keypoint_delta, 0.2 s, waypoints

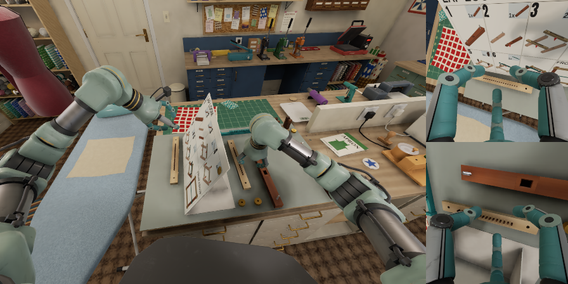R 161 541 445, 4 95 30, -23 30 -93, 59, tips 0 -37 147, 33 18 147, -33 19 147. L -154 378 481, 46 80 38, 70 -6 -71, 47, tips 0 32 147, 27 -15 147, -27 -15 147. Base. Head 7 44. Camera 1541, 0 70 71, 100 0 0

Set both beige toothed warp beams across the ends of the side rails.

R484501547500521459492495464i500501500m500500500 L507543525475523470472520480t500500500i500500500m500500500 B500500500
